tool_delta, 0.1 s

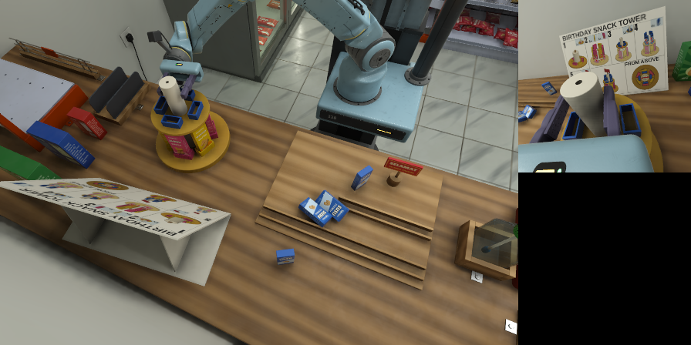R -278 537 538, -23 3 -97, -97 1 23, 52. Base. Camera 1604, -6 87 48, 100 7 0

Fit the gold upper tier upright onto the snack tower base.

R506502479 B500500500
